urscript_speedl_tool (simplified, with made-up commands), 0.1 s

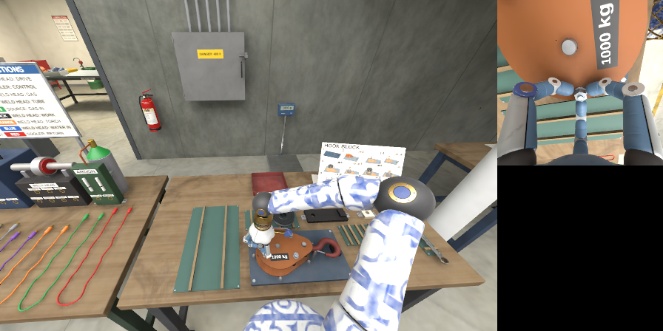R 47 677 375, 0 100 1, -62 1 -79, 22, tips 0 -19 133, 16 9 133, -16 11 133. Base. Camera 744, 0 60 80, 100 0 0

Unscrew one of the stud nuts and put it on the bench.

speedl(in_tool([-0.005, -0.001, 0.001, -0.04, -0.04, 2.26]), a=5)
rq_move(209)
set_thumb([0.000, 0.000, 0.000])
set_index([0.000, 0.000, 0.000])
set_middle([0.000, 0.000, 0.000])
set_base([0.000, 0.000, 0.00])
